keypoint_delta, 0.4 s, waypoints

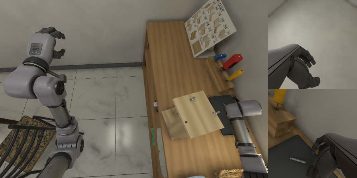R 652 744 196, 1 100 0, 94 -1 34, 7, tips 16 31 109, 22 62 110, 5 43 75, -11 40 66, -27 37 60. L -293 358 360, -4 67 74, -9 74 -67, 36, tips 15 -21 124, 23 -72 125, 5 -73 125, -13 -72 122, -34 -74 110. Base. Head 0 66. Camera 1570, 0 91 41, 100 0 0

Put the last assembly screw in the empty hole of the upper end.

R496545511495501498503501501t500500499i500500499m500500500r500500500l500500500 L500500500501497503500503497t500500500i500500500m500499499r500500500l500500500 B500500500
